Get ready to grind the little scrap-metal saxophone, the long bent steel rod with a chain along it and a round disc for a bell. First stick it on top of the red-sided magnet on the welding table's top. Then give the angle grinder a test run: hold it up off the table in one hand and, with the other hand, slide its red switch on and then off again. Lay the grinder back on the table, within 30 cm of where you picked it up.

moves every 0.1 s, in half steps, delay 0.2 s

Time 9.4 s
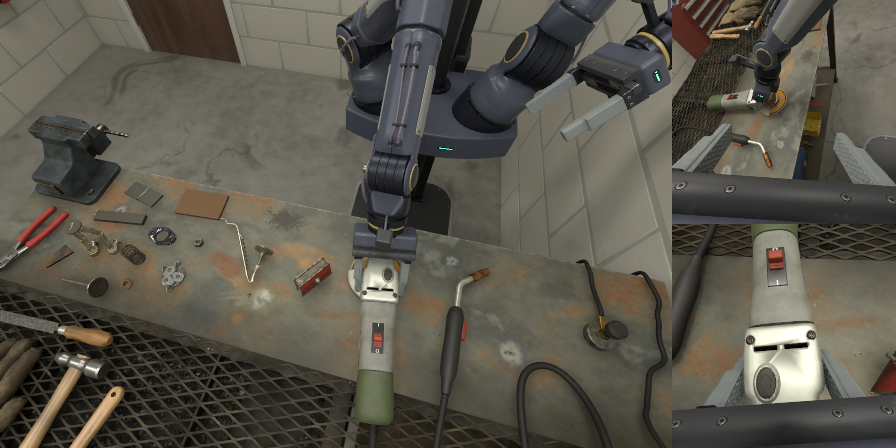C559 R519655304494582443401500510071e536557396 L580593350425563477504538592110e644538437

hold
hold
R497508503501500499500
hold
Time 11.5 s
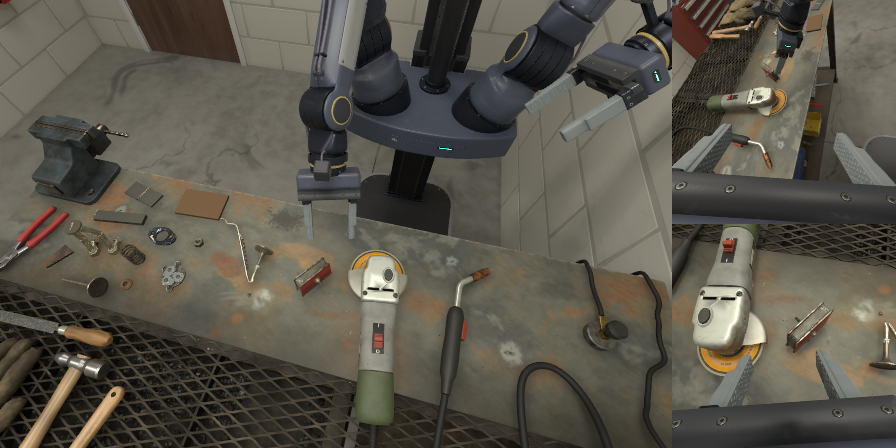C559 R491641328503583444400500494066e503540418 L580593350425562477504538592110e644538437

R402500546500484500493
R402500546501484501500
R403502548503484500494
R404502546501484499500
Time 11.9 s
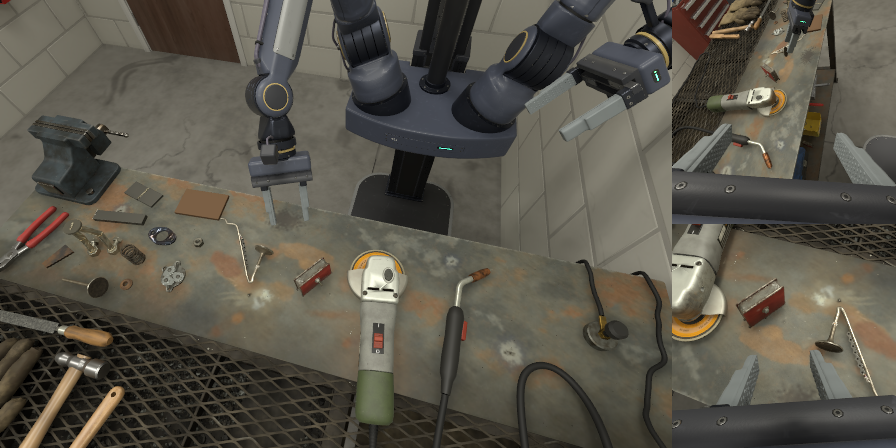C559 R470642338510583444402500482053e488541424 L580593350425563477504538592110e644538437

R404502546500484500495
R411502542500484500500
R425500536500486500500
R447500526501492501500
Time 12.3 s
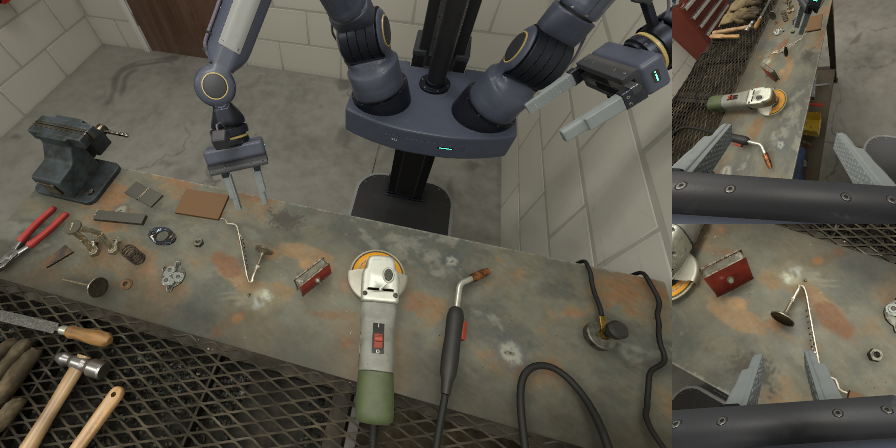C559 R450642347516583447404500471042e478545425 L580593350425563477504538592110e644538437

R465500519501494501500
R482500510
R494498503500500500497
hold
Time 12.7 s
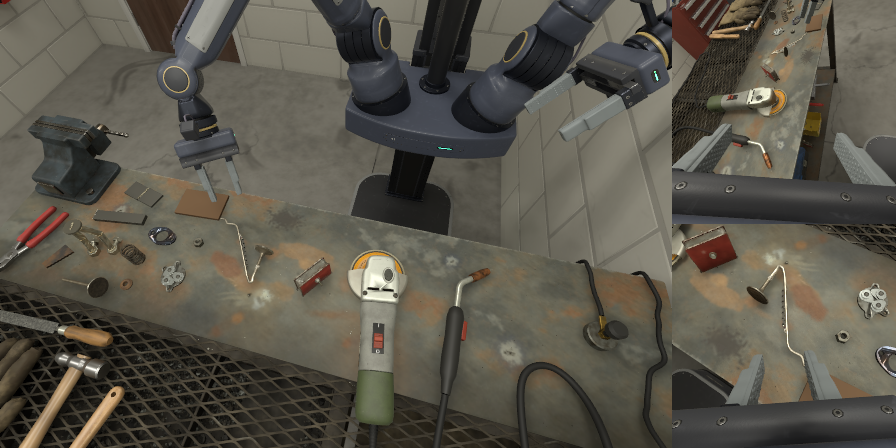C559 R439643352520583449407500464042e475547425 L580593350425563477504538592110e644538437

hold
hold
hold
hold
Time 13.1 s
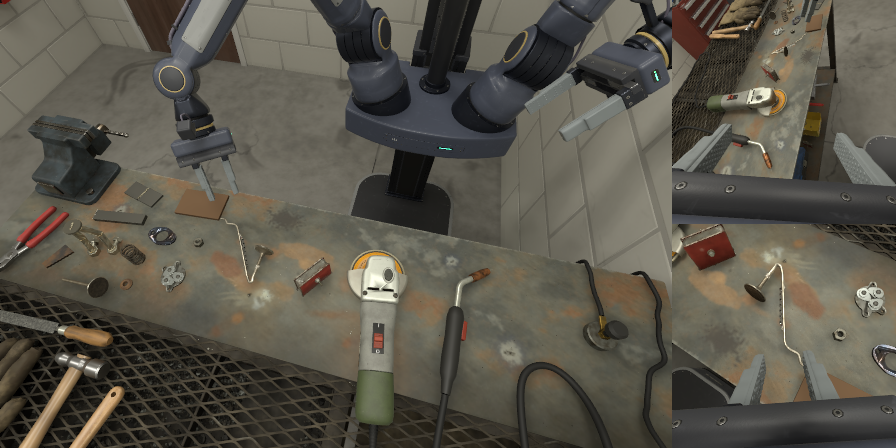C559 R439643352519584449406500465039e475547425 L580593350425563477504538592110e644538437

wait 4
R507514493
R510530481500500500496
R512546473
R511552469500500500495
R511548472
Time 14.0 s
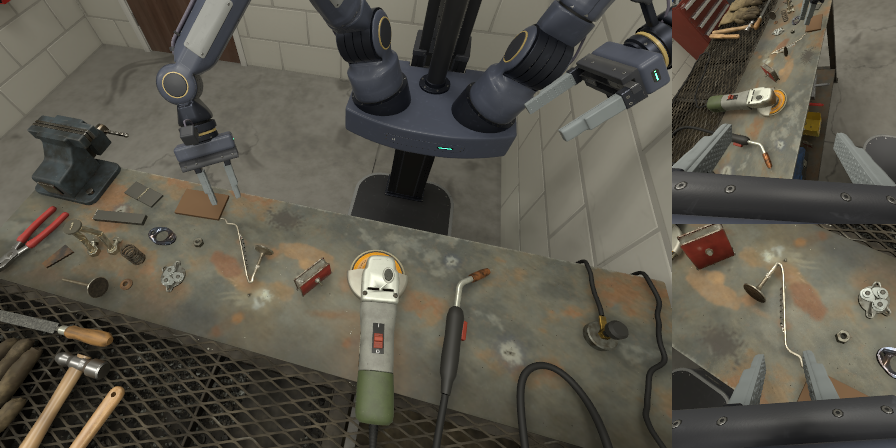C559 R440647349520584449406500465039e473550420 L580593350425563477504538592110e644538437

R511540474
R510530481
R507526484
R507522487
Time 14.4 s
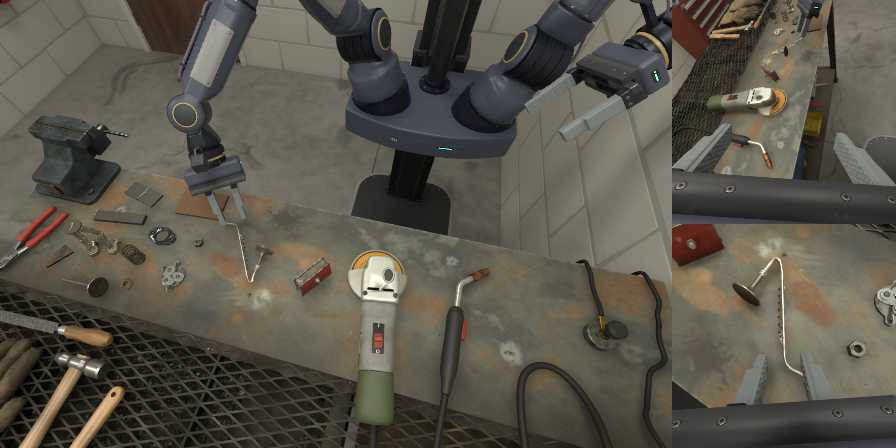C559 R442657343520584449406501465034e471555414 L580593350425563477504538592110e644538437

R506518489
R503508494
hold
hold
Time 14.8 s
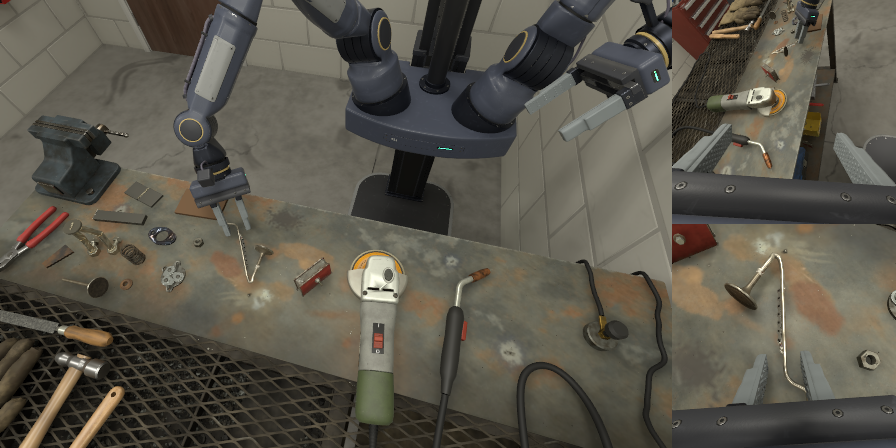C559 R443661340520584449406500465034e470558412 L580593350425563477504538592110e644538437

R501498501499500501466
hold
hold
hold
hold
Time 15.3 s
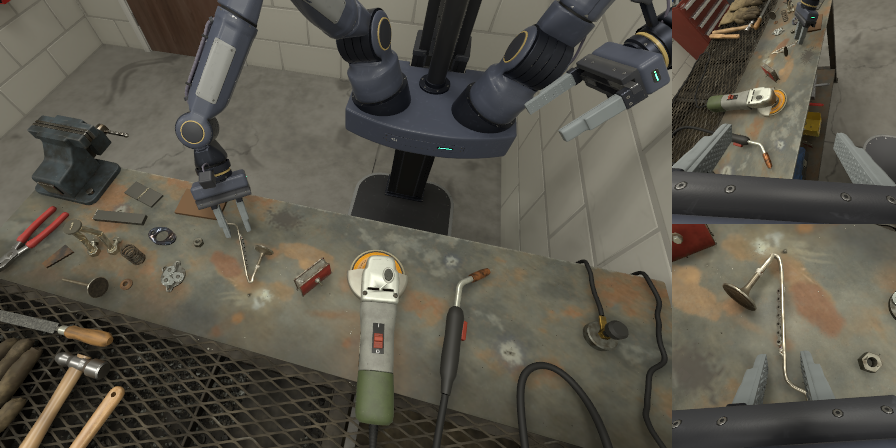C559 R443661340519583448406500465022e470558412 L580593350425563477504538592110e644538437

hold
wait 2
R501482501
R501462501
R501438501
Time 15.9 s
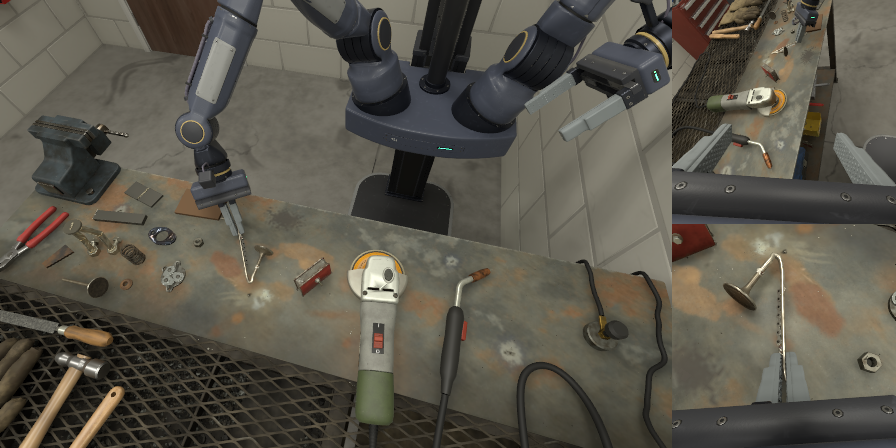C559 R443661340519583448406500465004e471557412 L580593350425563477504538592110e644538437

R501424501
R507418499499498499500
R514420491499492499500
R532434476500482500500
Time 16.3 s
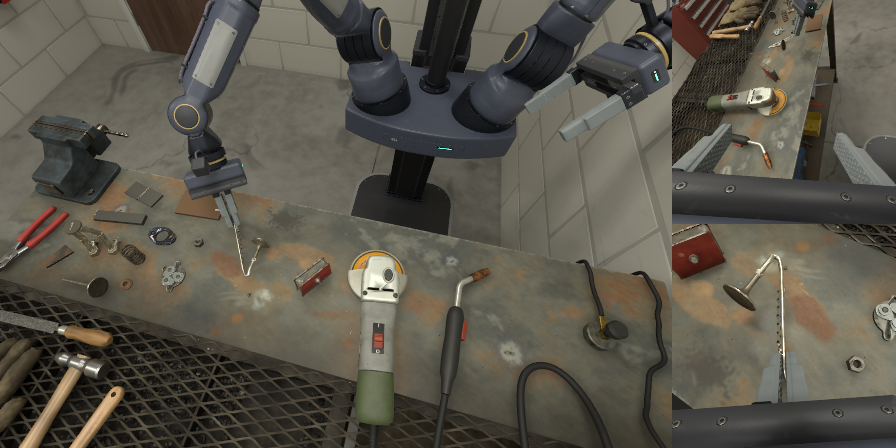C559 R443649340519584448406499465004e475551417 L580593350425563477504538592110e644538437

R550454460500474500500
R566476450500468500500
R567490448499468499500
R570498448499466499500
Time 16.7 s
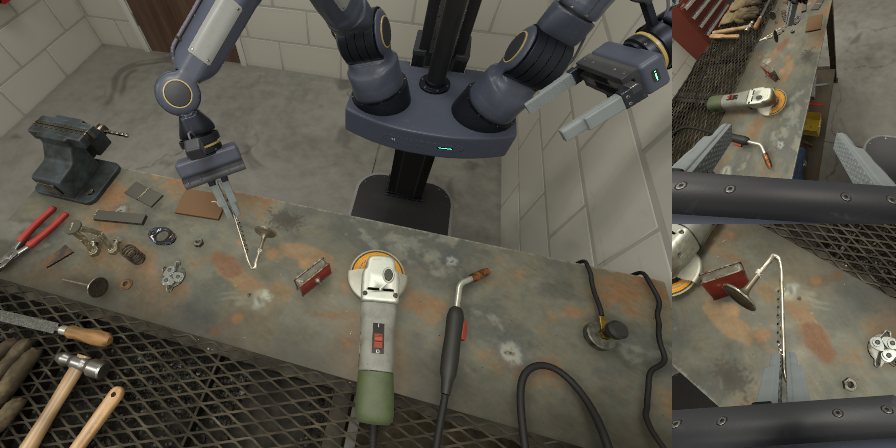C559 R451637334526584452412500452004e479550415 L580593350425563477504538592110e644538437

R566498450499466499500
R560502455499470499500
R549506464497476500500
R529512478499486501500
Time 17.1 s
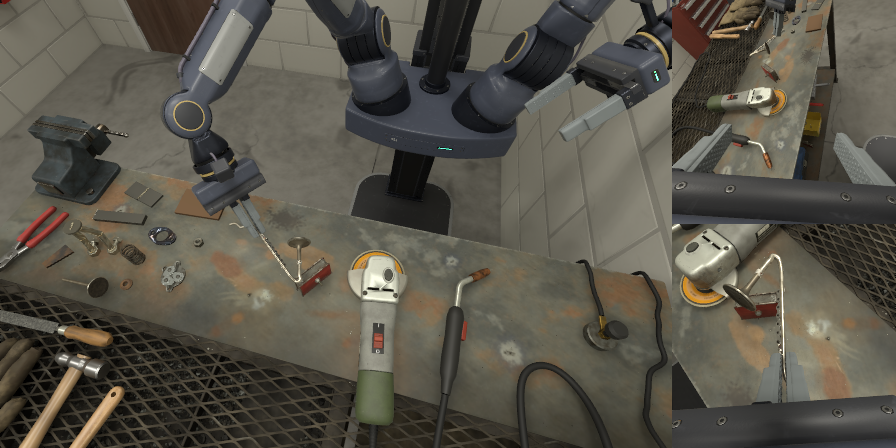C559 R465636323538583460427500432004e480555406 L580593350425563477504538592110e644538437

R514518491500494500500
R504514499
R501504501499500499500
hold
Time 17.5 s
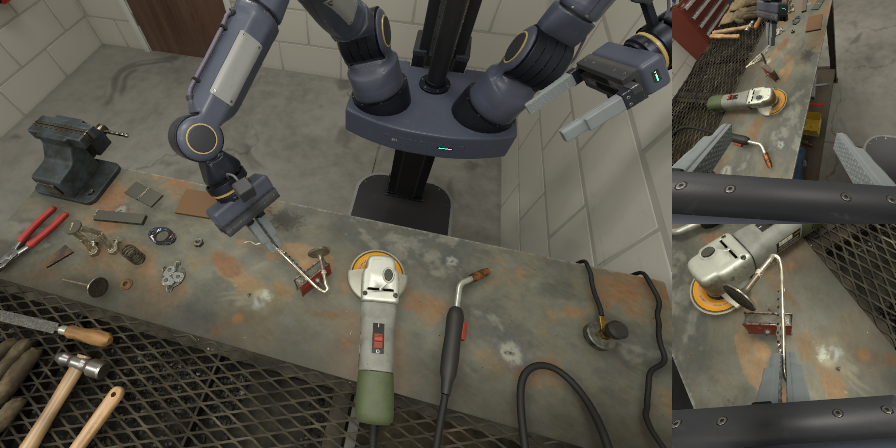C559 R471640319541584463433500425004e481558403 L580593350425563477504538592110e644538437

hold
R499512501
R499526501
R500528503
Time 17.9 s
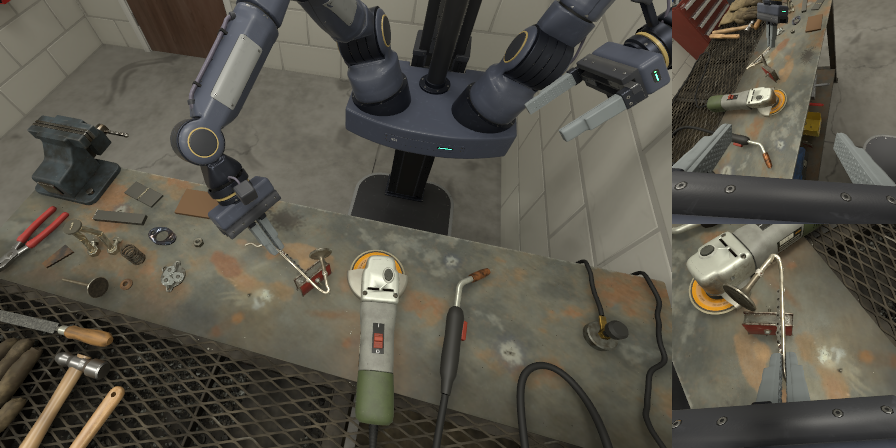C559 R471640319541583463433500425004e480558402 L580593350425563477504538592110e644538437

R500522503
R500516503
R501514501
R501508501
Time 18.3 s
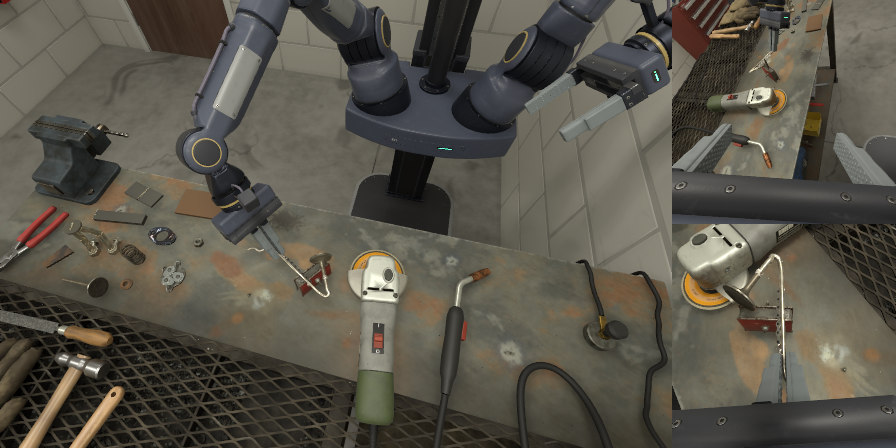C559 R470646319541583463433500425004e479560401 L580593350425563477504538592110e644538437

hold
hold
R501498501500500500530
hold
